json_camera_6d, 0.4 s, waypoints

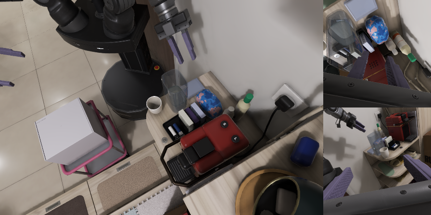R -538 -142 632, 99 13 10, -10 95 -29, 110. L 90 -177 616, 45 76 46, 82 -15 -54, 38. Camera 733, -13 -42 -90
{"right": {"position": [-0.538, -0.142, 0.632], "rotation": [0.132, -0.273, -0.953, -0.098, 0.953, -0.287], "gripper": 0.110}, "left": {"position": [0.090, -0.177, 0.616], "rotation": [0.345, -0.627, 0.699, 0.825, -0.152, -0.544], "gripper": 0.038}}

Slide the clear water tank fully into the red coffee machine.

{"right": {"position": [-0.538, -0.142, 0.632], "rotation": [0.132, -0.274, -0.953, -0.097, 0.953, -0.287], "gripper": 0.110}, "left": {"position": [0.076, -0.145, 0.620], "rotation": [-0.183, -0.385, 0.905, 0.898, -0.440, -0.006], "gripper": 0.038}}
